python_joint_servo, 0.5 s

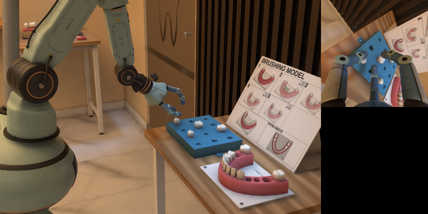R joints -17 26 138 21 -43 53, 484 95 102, 77 0 -64, 32 -86 39, 37, tips 0 -26 146, 23 13 147, -23 13 147. Torso joints 281. Base. Camera -80 -1207 658, 33 87 -36, 93 -36 -2
arm.servo_j([-0.292, 0.456, 2.403, 0.373, -0.743, 0.923])
arm.gripper.move(0.037)
arm.move_thumb(0.000, -0.026, 0.146)
arm.move_index(0.023, 0.013, 0.147)
arm.move_middle(-0.023, 0.013, 0.147)
torso.move(0.281)
base.move(0.000, 0.000, 0.000)

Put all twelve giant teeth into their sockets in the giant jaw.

arm.servo_j([-0.294, 0.474, 2.400, 0.369, -0.757, 0.931])
